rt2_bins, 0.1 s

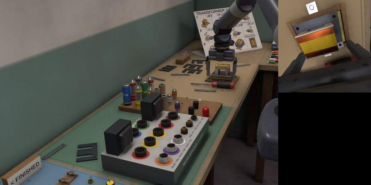R 415 -459 840, 0 0 -100, -100 0 0, 110. Base. Camera 91 951 1329, 45 -82 -37, -89 -46 -7

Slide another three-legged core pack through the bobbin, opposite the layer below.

0 128 129 133 128 128 128 0 128 128 128
